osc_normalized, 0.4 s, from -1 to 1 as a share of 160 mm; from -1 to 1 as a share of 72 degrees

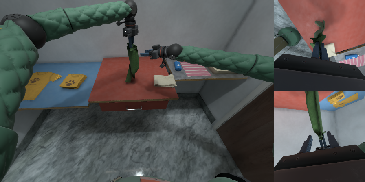R 839 -97 475, 59 75 -29, -79 62 1, 50. L 909 -9 499, 0 0 -100, 79 -61 0, 5. Base. Head -3 45. Camera 148 -8 810, 70 -4 -72, -5 -100 0

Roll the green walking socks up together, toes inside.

[0.000, 0.000, 0.000, 0.000, 0.000, 0.000, 0.10, -0.055, -0.053, 0.007, 0.000, 0.000, 0.000, 0.89, 0.000, 0.000, 0.000, 0.000, 0.000]
